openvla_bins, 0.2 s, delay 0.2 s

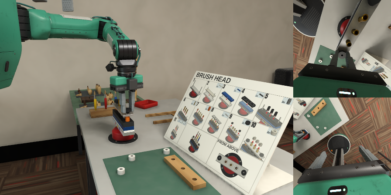R -163 -174 415, 1 97 24, -4 24 -97, 110. L -70 40 842, 1 97 23, 80 -14 58, 24. Base. Camera 381, -1 -97 -24

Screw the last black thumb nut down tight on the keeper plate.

128 128 128 128 128 128 255 128 128 128 128 128 128 2 128 128 128
